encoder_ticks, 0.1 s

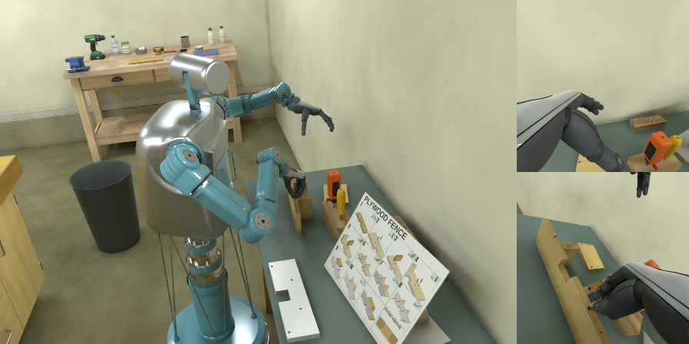R joints 51 9 -68 117 22 -93 47, 381 66 139, 0 0 -100, 82 57 0, 0, tips 15 40 124, 24 55 126, 6 52 125. L joints 22 69 -2 133 64 -62 81, 467 260 320, 25 -66 -70, -94 -35 -1, 96, tips 15 12 123, 24 -106 124, 6 -106 125. Torso joints 330. Base. Camera 501 -1429 1055, -15 87 -47, 99 13 -8
2628,2153,1271,3381,2301,989,2579,0,15,40,124,24,55,126,6,52,125,2298,2837,2029,3558,2777,1346,2975,96,15,12,123,24,-106,124,6,-106,125,330,0,0,2048

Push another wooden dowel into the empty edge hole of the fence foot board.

2625,2156,1269,3386,2294,994,2580,0,15,44,123,23,52,125,6,51,125,2298,2837,2029,3558,2777,1346,2975,96,16,13,123,24,-106,124,7,-107,125,330,0,0,2048
